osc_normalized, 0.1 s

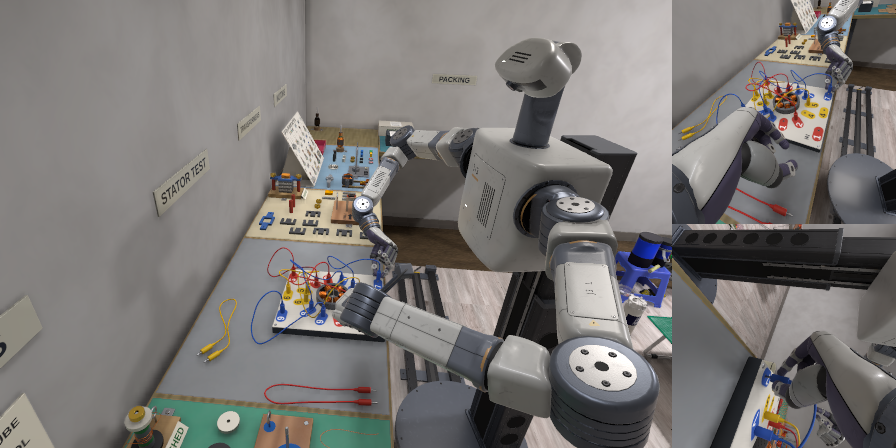R 311 -159 52, 33 73 -61, -91 42 2, 1, tips 15 35 124, 16 57 125, 7 45 64, -11 43 57, -22 42 51. L 401 154 157, -43 -25 -87, -50 86 0, 9, tips 16 -30 124, 15 -64 125, 7 -43 74, -10 -41 66, -21 -39 60. Base. Camera 550 777 744, -9 -87 -48, -100 9 3

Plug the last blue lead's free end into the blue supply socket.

[0.003, 0.000, -0.007, -0.006, 0.002, 0.001, 1.00, 0.007, 0.017, -0.006, 0.003, -0.010, -0.003, 0.000, 0.000, 0.000, 0.000, 0.000, 0.000, 0.000, 0.000, 0.000, 0.000, 0.000, 0.000, 0.000, 0.000, 0.000, 0.81, 0.000, 0.000, 0.000, 0.000, 0.000, 0.000, 0.000, 0.000, 0.000, 0.000, 0.000, 0.000, 0.000, 0.000, 0.000, 0.000, 0.000, 0.000]
